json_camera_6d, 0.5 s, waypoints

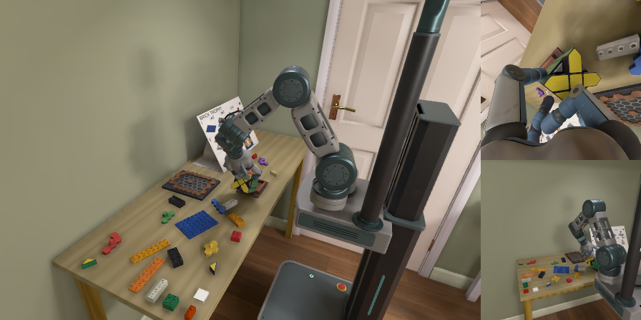R 17 58 1142, 22 52 83, -90 -23 38, 74, tips 0 -47 158, -23 0 98, 0 46 158, -32 0 157. Base. Camera 701, 4 -88 -47
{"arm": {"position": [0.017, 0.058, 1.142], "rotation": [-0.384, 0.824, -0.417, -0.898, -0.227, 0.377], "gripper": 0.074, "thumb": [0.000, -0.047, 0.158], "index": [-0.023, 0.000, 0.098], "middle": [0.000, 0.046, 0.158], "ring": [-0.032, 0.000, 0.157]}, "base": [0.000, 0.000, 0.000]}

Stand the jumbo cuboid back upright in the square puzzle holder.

{"arm": {"position": [0.030, 0.032, 1.156], "rotation": [-0.429, 0.614, -0.663, -0.900, -0.227, 0.372], "gripper": 0.058, "thumb": [0.000, -0.038, 0.157], "index": [-0.023, 0.000, 0.098], "middle": [0.000, 0.033, 0.154], "ring": [-0.033, 0.000, 0.157]}, "base": [0.000, 0.000, 0.000]}
